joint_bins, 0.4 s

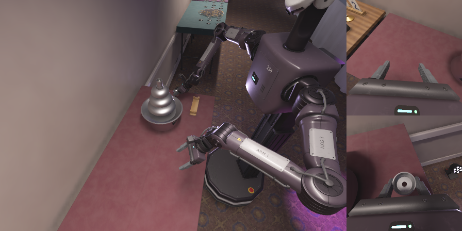R joints 60 75 -114 97 -2 -41 -58, 462 -475 58, 56 -35 -75, -52 -85 1, 56. L joints 80 66 -97 123 -48 -44 -49, 527 220 257, 67 0 -74, 0 -100 0, 80. Torso joints 818. Base. Camera 591 591 984, -6 -66 -75, -99 11 -2

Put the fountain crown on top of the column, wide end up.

152 163 148 170 96 140 95 108 128 128 128 128 128 128 128 186 128 128 128 128
